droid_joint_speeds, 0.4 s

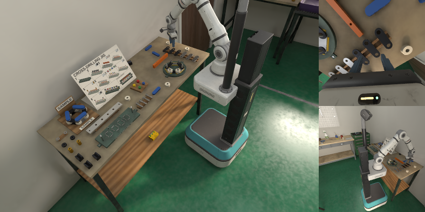R joints 6 37 103 0 40 -70, 595 -55 87, 0 0 -100, 90 -44 0, 54. Torso joints 540. Base. Camera -546 1135 1136, 51 -43 -75, -71 -70 -8

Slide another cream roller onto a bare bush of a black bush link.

[0.16, 0.45, -0.87, 0.00, 0.42, -0.08, 0.51, 0.000, 0.000, 0.000, 0.000]
